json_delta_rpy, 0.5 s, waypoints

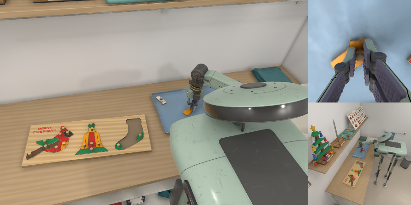R 615 -122 29, 0 0 -100, -12 -99 0, 11. Base. Camera -183 368 976, 66 -22 -72, -26 -96 6

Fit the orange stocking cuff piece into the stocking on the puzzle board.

{"arm": {"position": {"x": 0.1, "y": 3.5, "z": 29.6}, "rotation": {"roll": 0.1, "pitch": -0.1, "yaw": 0.0}, "grip": 0.06}, "base": {"forward": 0.0, "left": 0.3, "turn_left": 0.0}}
